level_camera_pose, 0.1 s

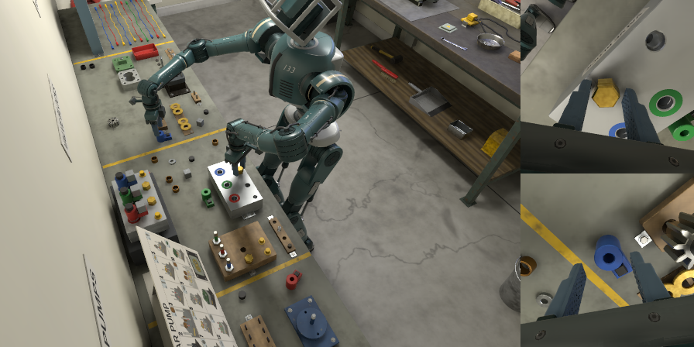R -433 1092 1216, 0 100 0, 3 0 100, 52. L -74 1084 976, 0 100 -1, -54 -1 -84, 37. Base. Camera 1160, 1 75 66, 100 -1 0
R392773554500600500503500600052 L481771494500600499446499416037 B500500500

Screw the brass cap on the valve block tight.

L481771494499600499491499400037
